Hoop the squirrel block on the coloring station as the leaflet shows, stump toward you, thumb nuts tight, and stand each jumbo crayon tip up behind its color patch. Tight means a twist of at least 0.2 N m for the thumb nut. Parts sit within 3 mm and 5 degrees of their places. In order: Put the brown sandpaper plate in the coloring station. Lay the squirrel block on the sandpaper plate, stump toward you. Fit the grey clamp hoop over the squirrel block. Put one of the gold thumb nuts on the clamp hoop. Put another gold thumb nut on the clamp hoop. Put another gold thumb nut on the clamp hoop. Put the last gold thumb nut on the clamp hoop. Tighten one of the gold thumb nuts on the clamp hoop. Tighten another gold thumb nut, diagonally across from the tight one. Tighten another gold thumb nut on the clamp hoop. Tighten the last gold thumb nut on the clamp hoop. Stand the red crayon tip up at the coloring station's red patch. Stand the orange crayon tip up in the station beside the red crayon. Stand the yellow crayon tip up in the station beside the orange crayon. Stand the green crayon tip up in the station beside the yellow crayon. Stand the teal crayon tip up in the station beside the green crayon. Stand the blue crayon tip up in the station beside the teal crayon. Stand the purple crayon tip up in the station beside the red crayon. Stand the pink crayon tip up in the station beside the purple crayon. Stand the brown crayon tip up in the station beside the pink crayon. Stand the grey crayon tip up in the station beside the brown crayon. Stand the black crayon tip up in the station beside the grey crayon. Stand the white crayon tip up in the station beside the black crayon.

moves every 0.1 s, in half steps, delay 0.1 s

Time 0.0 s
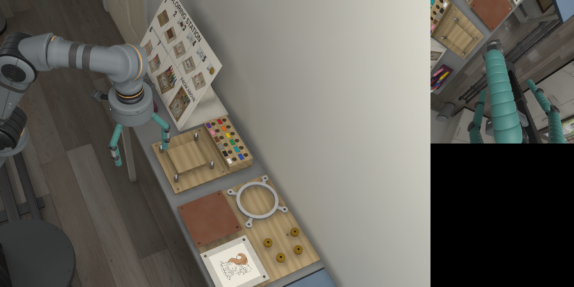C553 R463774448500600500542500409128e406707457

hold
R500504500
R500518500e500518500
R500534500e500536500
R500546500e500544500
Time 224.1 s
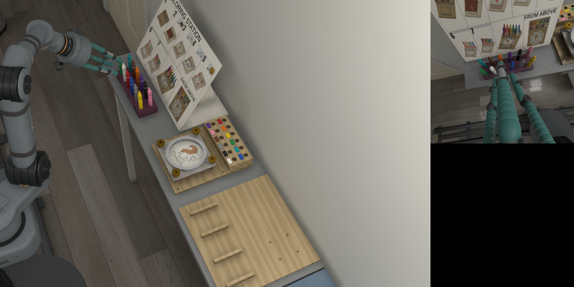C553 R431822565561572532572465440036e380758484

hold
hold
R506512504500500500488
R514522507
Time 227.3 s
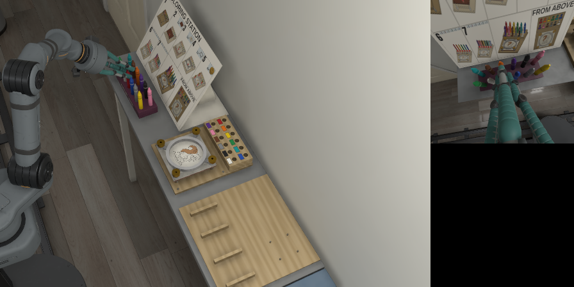C553 R441834571562571532571465439017e385761493

R500450500
R502438498
R510422496498498500500
R520408493
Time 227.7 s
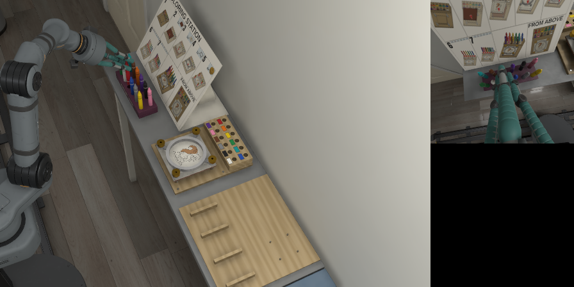C553 R442821570562572532572465440017e384760490

R535408481500498500500
R553414468500496500500
R570432453500494500500
R580452443500494500500
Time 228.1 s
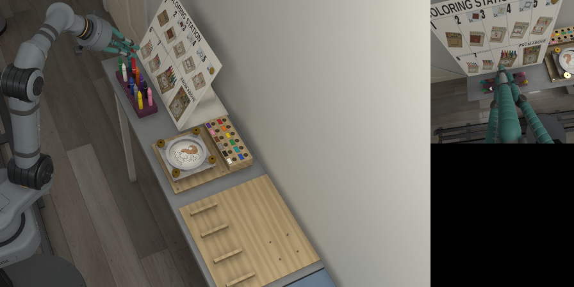C553 R452803564560573533574465442017e389759484

R586470437502494498500
R587484433500494500500
R587494433500494500500
R590502434500494500500
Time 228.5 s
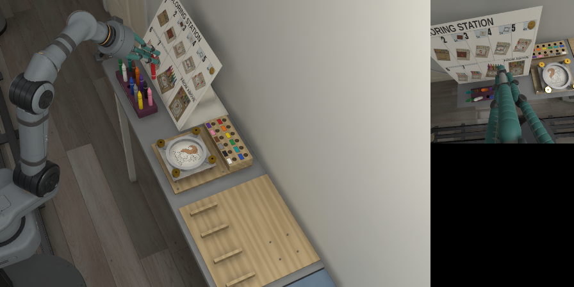C553 R469798551559572536576465445017e395758476

R590508436500494500500
R590514438500494500500
R592520442500494500500
R596524448502494500500
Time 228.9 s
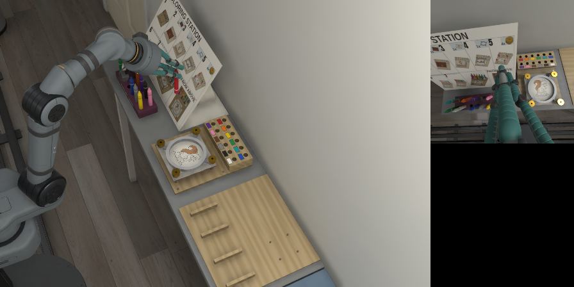C553 R491801536557573539579465449017e408759466

R596532456502492500500
R599538466500492498500
R597546482500494498500
R592556498502494500500
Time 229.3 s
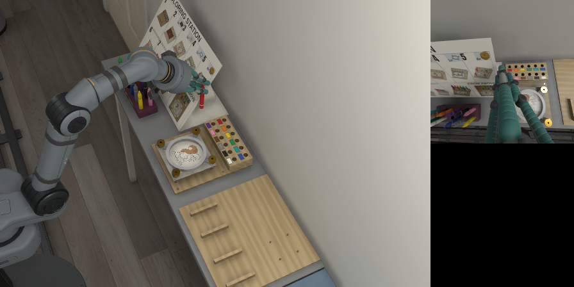C553 R509808528555573541581465453017e420762464

R579564517502494498500
R563566528502496498500
R537556527
R517540521500498498500
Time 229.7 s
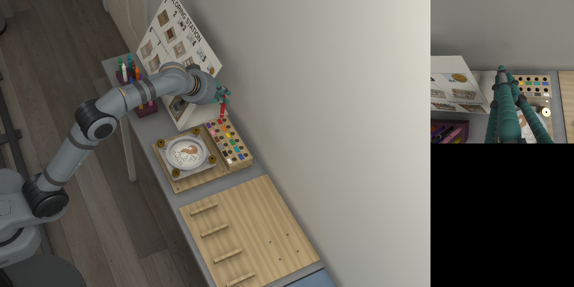C553 R526823532553573544583466456017e437775469

R504520512
hold
hold
hold
R498500500
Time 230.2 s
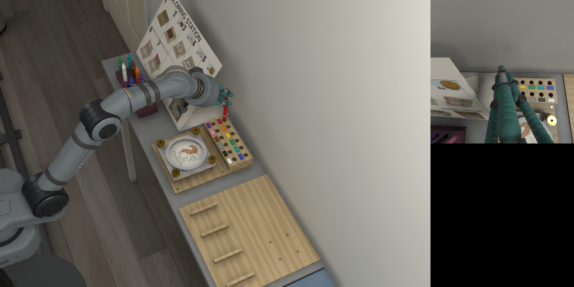C553 R526825534553572544583465457017e437776470

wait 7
R500502498
R500504496502500500500
R500506496
R500508498
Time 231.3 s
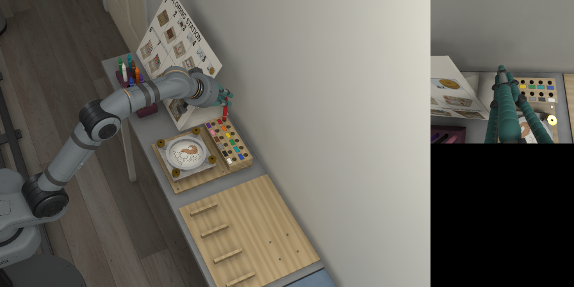C553 R526826533553572544583465457017e437775469

R498512498
R500512500
R500510500
R500510500
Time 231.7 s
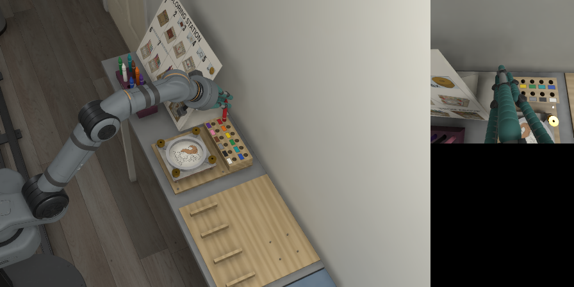C553 R526828533553572545583465456017e437775468

R500510500
R500510500
R500510500
R500510500
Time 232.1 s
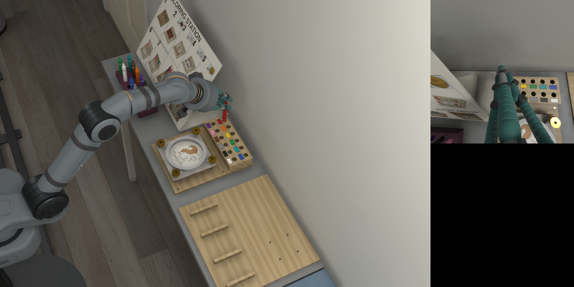C553 R526830533553572545583465456017e437775468

R500510500
R500510500
R500510500
R500510500
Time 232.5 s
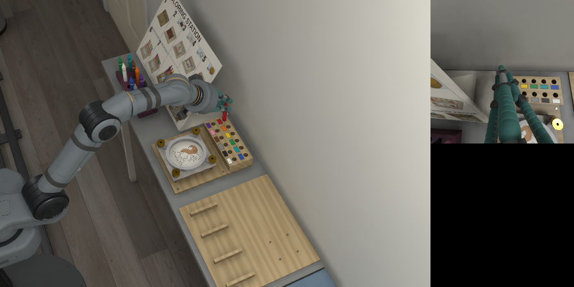C553 R526832533553572545583465456017e437775468

R498508500
R500504500
R500500500
hold
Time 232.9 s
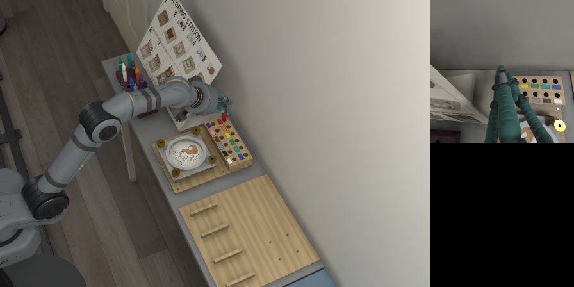C553 R526834533553572545583465456017e437776468

hold
R500500500500500498510
R500500500500500498505
R500500500500500500500
hold
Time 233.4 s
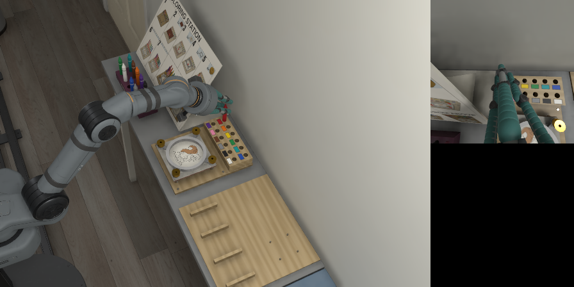C553 R526834533554571545583465456022e437775468

R496494494
R486482489
R473468479
R461458471500500500503
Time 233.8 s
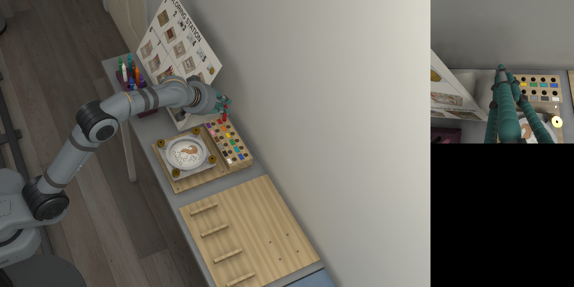C553 R524831531554571545583465456022e436774467

R443456470500502502500
R421460475500504502500
R405470488498504500500
R396480504498506502500
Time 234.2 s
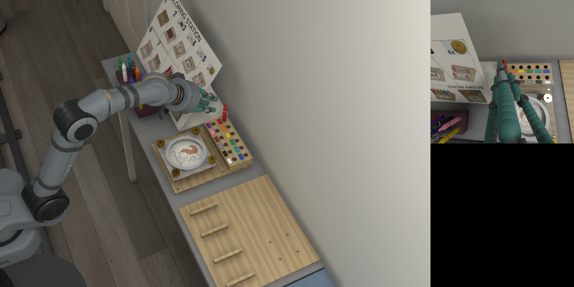C553 R510822525555571544582465454025e424764460

R399490524498508502500
R403498540498508502500
R408504554498510502500
R414504561498510502500
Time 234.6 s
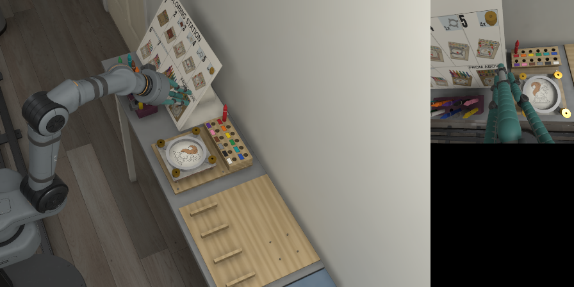C553 R489820531557571542580465450025e407757459

R417506567498510500500
R419506569498508500500
R419506571498508500500
R421508571500508500500
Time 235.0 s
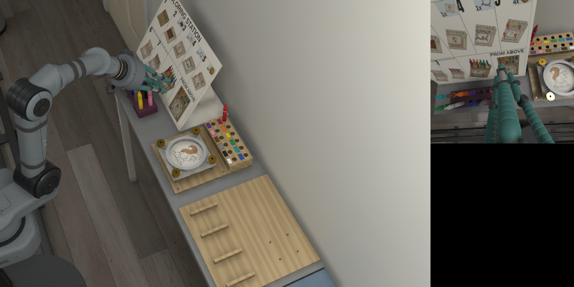C553 R471822546559572537577465446025e395756470

R421510571500508500500
R419512569500508500500
R422514565500506498500
R426518559500504498500
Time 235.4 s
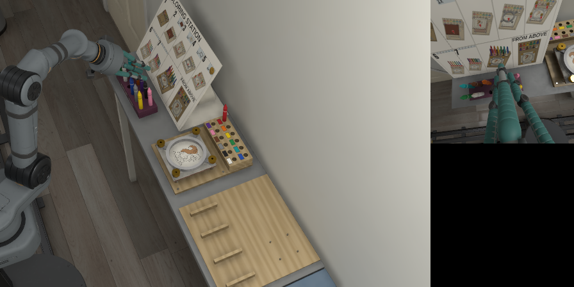C553 R453824561561572534573466441025e386757482

R442520548500504500500
R463522535
R483516521
R494508508500500500500
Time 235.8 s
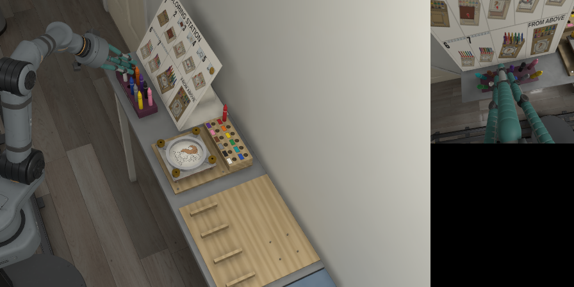C553 R443828571562572532572465440025e381760492

hold
hold
hold
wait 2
R510508506
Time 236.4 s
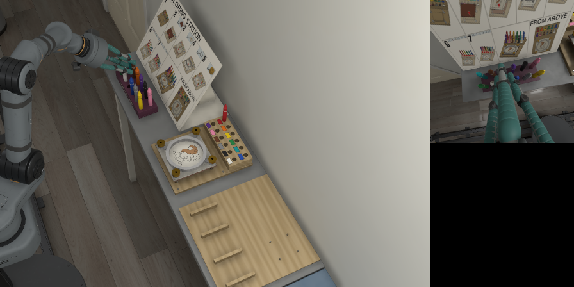C553 R442829571562572532572465440025e380760493

R520518509
R524524511500500502500
R523524513
R518524511
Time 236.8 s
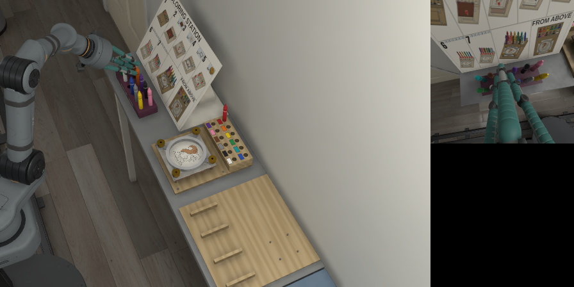C553 R447833573561572532572466440025e383762497

R516520509
R510510506
hold
R500500500
